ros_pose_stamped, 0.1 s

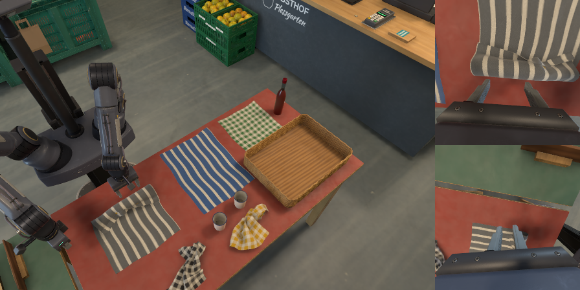R 507 -234 171, 0 0 -100, -97 -25 0, 22. L 405 56 87, 0 0 -100, -2 -100 0, 75. Base. Camera 1118 1 1216, -47 36 -80, 62 78 -1
right_pose: {position: {x: 0.5074, y: -0.2344, z: 0.1714}, orientation: {x: 0.791, y: -0.612, z: -0.002, w: 0.000}}
right_gripper: {position: 0.0222}
left_pose: {position: {x: 0.4046, y: 0.0557, z: 0.0868}, orientation: {x: 1.000, y: -0.011, z: 0.001, w: 0.000}}
left_gripper: {position: 0.0755}
base: {forward: 0.0000, left: 0.0000, turn_left: 0.000}

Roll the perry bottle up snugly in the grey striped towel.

right_pose: {position: {x: 0.5077, y: -0.2357, z: 0.1712}, orientation: {x: 0.790, y: -0.613, z: -0.002, w: 0.001}}
left_pose: {position: {x: 0.4039, y: 0.0556, z: 0.0870}, orientation: {x: 1.000, y: -0.005, z: 0.001, w: -0.002}}
